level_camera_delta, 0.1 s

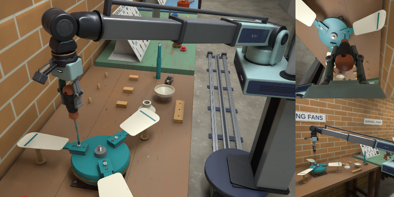R -216 442 667, 0 100 0, -90 0 44, 34. Base. Camera 1601, 1 54 84, 100 -2 0

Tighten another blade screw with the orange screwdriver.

R502499501500432500491 B500500500
